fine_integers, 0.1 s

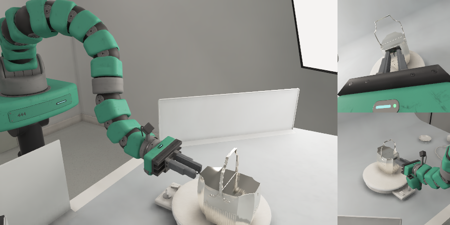R 789 -35 147, 99 -5 -13, -6 -99 -14, 18. Camera 1049 -564 520, -50 79 -35, 85 53 -1
78878,-3505,14678,-23075,2186,-20255,1801

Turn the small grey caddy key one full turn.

79446,-3555,14433,-23195,2033,-20125,1801
